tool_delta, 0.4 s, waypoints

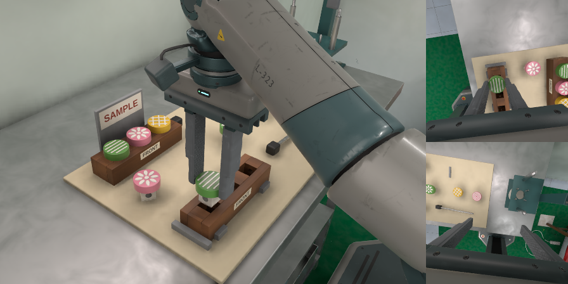R 298 220 875, 0 100 0, 59 0 81, 128. L 13 371 427, 0 100 -1, -81 0 59, 42. Base. Camera 464, 3 58 82, 100 -4 0

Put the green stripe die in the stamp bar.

R500501500500500500500 L500500523500500501490 B500500500
